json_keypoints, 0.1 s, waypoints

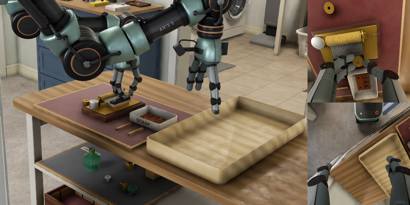R 564 -184 257, 0 1 -100, 0 100 1, 126, tips 0 -75 146, 12 74 147, -12 74 147. L 491 326 78, 0 0 -100, 93 36 0, 16, tips 0 17 145, 12 -18 147, -12 -14 146. Base. Camera 124 -1253 693, 26 89 -37, 96 -27 4
{"right": {"points": [564.2, -184.5, 376.5, 563.5, -256.8, 256.1, 564.2, -110.7, 257.0], "thumb": [0.0, -74.9, 145.6], "index": [11.5, 73.7, 146.7], "middle": [-11.5, 73.7, 146.7]}, "left": {"points": [490.5, 325.9, 197.7, 507.4, 332.4, 77.7, 473.7, 319.2, 77.7], "thumb": [0.0, 17.3, 145.2], "index": [11.5, -17.9, 146.7], "middle": [-11.5, -14.1, 146.2]}, "base": [0.0, 0.0, 0.000]}

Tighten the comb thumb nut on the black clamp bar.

{"right": {"points": [563.5, -184.1, 376.8, 563.6, -256.9, 256.7, 563.5, -110.8, 257.0]}, "left": {"points": [490.5, 327.2, 197.7, 501.1, 330.6, 77.7, 479.7, 324.5, 77.7], "thumb": [0.0, 6.7, 141.1], "index": [11.5, -8.3, 142.8], "middle": [-11.5, -9.4, 144.5]}, "base": [-0.6, 0.6, 0.000]}
